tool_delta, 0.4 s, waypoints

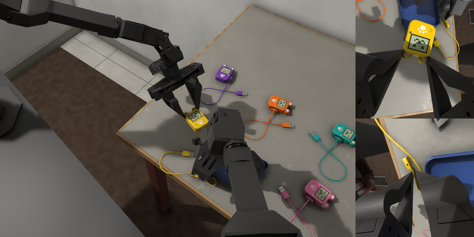R 49 690 289, -20 95 -23, 50 30 81, 6. L 14 621 449, 34 84 -41, -82 5 -58, 42. Camera 703, -2 83 56, 100 3 0

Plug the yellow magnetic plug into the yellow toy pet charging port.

R500499501501500500494 L500500500500500500490
